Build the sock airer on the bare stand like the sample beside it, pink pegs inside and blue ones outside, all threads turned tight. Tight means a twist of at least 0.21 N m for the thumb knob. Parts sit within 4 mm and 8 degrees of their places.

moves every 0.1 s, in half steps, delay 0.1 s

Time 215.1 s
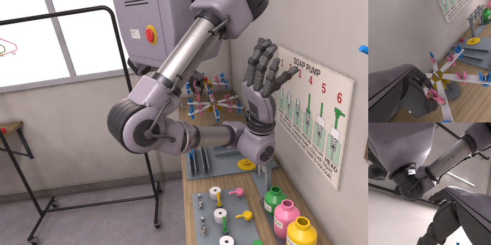C527 R544543392565425513433435465096t515488623i526605624m505606625r484606622l460602603e466559365 L501635610499600501404499526009t515471624i522438625m505455563r488457556l472459551e439570551

L500512500
L500512500500500500500
L500512500
L500512500
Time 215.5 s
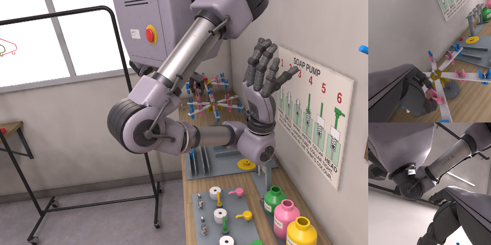C527 R544543392565425513433435465096t515488623i526605624m505606625r484606622l460602603e466559365 L501637609499600501404499527009t514471624i522438625m505455563r488457556l472459551e441570550

L500512500
L500512500
L500512500
L500512500
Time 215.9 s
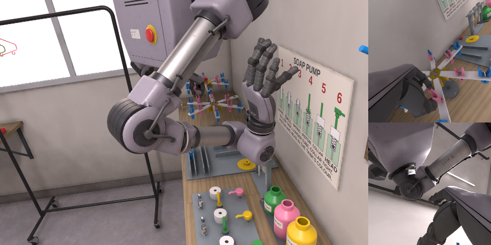C527 R544543392565425513433435465096t515488623i526605624m505606625r484606622l460602603e466559365 L501640609499600501404499527009t514471624i522438625m505455563r488457556l472459551e442571550

L500512500
L500510500
L498510500t503488497
L498512500
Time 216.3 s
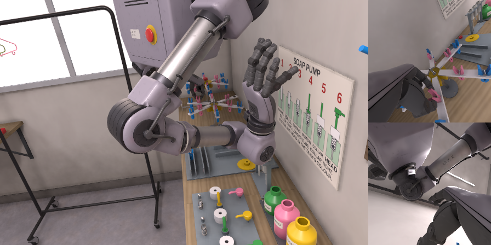C527 R544543392565425513433435465096t515488623i526605624m505606625r484606622l460602603e466559365 L501642609499600501404499527009t514471624i522438625m505455563r488457556l472459551e444572550

L500514500
L500512502
L500512502
L498510502
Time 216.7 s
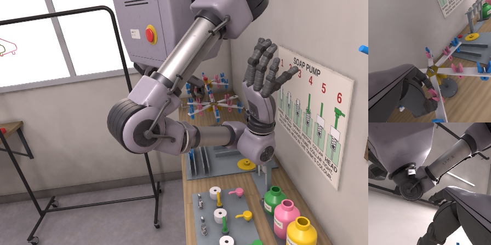C527 R544543392565425513433435465096t515488623i526605624m505606625r484606622l460602603e466559365 L501645610499600501404499527009t515471624i522438625m505455563r488457556l472459551e446572550

L498508500
hold
hold
Lt502492498i500507498
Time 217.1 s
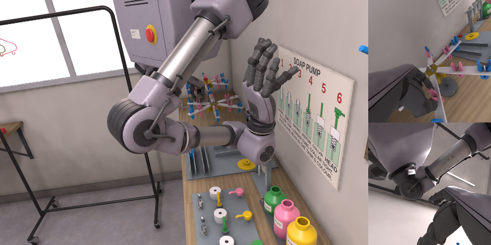C527 R544543392565425513433435465096t515488623i526605624m505606625r484606622l460602603e466559365 L501646609499600501404499527009t515471624i522438625m505455563r488457556l472459551e446573549

L500498500t500499500i500501500
Lt500501500i500499500
hold
Lt500501500i500500499
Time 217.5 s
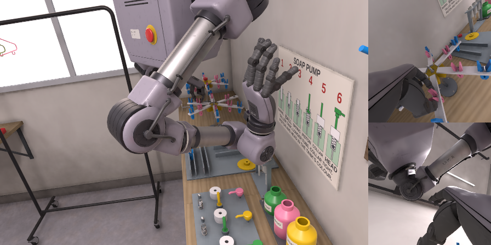C527 R544543392565425513433435465096t515488623i526605624m505606625r484606622l460602603e466559365 L501646609499600501404499527012t515472624i522436625m505455563r488457556l472459551e446573549

L500496500t500501500i500499500
L500480500t500504500i500496500
L497462494t501508500i501491501m500501505r500502504l500502503
L493448473500494500500t500510500i501489500m500501506r500501505l500501504
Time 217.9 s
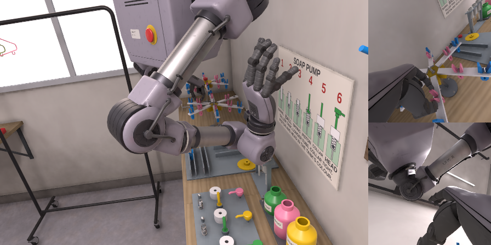C527 R544543392565425513433435465096t515488623i526605624m505606625r484606622l460602603e466559365 L501642609499600501404498527018t515476624i522431625m505456564r488457556l472460552e443572549

L487446441500488500500m500500507r500501505l500501504
L482460413500484500500t500504500m500500506r500501506l500501505
L480480398498482498500i500499500m500500505
L479504390498482498500r500501504l500501503
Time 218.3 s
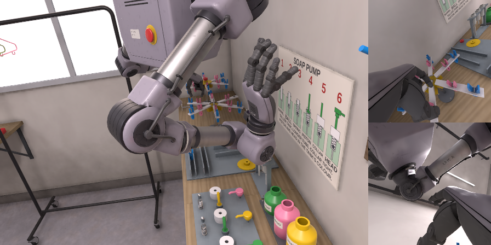C527 R544543392565425513433435465096t515488623i526605624m505606625r484606622l460602603e466559365 L498633594498600501401498516028t515483624i523424625m505456572r489459564l473462558e419566544

L477522390498482498500m500500502l500501502
L479530392498482498500
L480532394498482498500
L480530396500484498500
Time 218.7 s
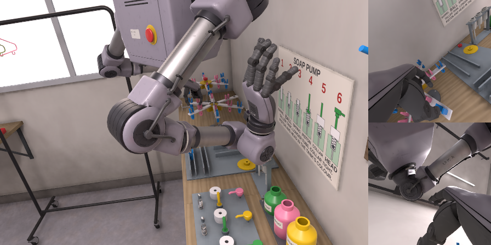C527 R544543392565425513433435465096t515488623i526605624m505606625r484606622l460602603e466559365 L493638571499600500400499503029t515484624i523424625m505456574r489460566l473463560e405564531

L478530394500484498500
L478532394500482498500
L477532392500482500500
L477532392500482500500
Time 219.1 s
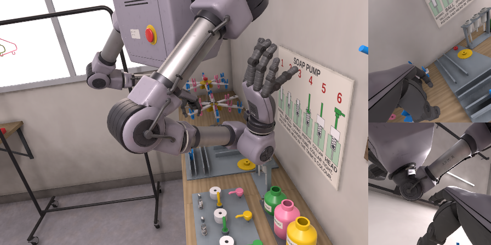C527 R544543392565425513433435465096t515488623i526605624m505606625r484606622l460602603e466559365 L488645549500600500400500490029t515484624i523424625m505456574r489460566l473463560e400570507

L478532396500482500500
L478532398500482500500
L478538398498484500500
L483556421500488500500
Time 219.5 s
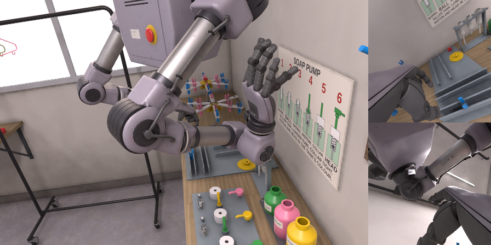C527 R544543391565425513433435465096t515488623i526605624m505606625r484606622l460602603e466559365 L484652527500600500402500478029t515484624i523424625m505456574r489460566l473463560e403572476

L490574449500492500500
L497568478
L500552496
L498530502
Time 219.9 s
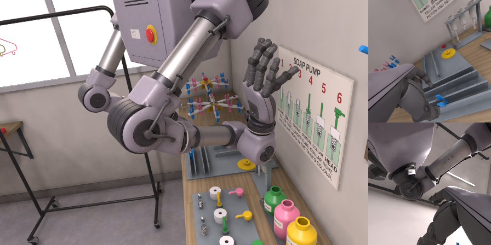C527 R544543392565425513433435465096t515488623i526605624m505606625r484606622l460602603e466559365 L483665521500600500403500474029t515484624i523424625m505456574r489460566l473463560e410575467

L500514500
hold
hold
hold
L500518500t500496500i500503500
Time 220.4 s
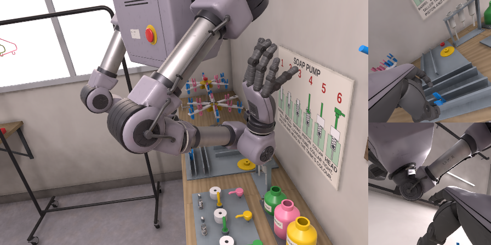C527 R544543392565425513433435465096t515488623i526605624m505606625r484606622l460602603e466559365 L483667520500600500403500474029t515484624i523424625m505456574r489460566l473463560e410576468

L500536500t500493500i499506500
L500536500t500490500i499509500
L500522500t500489500i499510500
L500512500t500490500i499511500
